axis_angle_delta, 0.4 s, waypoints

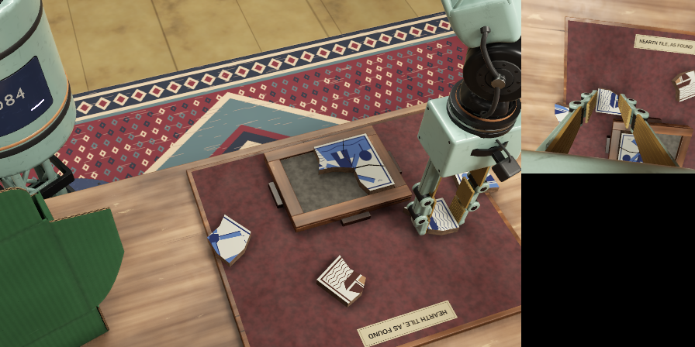R 792 349 43, 0 0 -100, -49 -87 0, 54. Camera 988 -267 900, -43 44 -79, 72 70 0

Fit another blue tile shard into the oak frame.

position: 0.0 0.0 1.7; rotation: 0.02 -0.65 0.76 0.2; gripper: 4.5
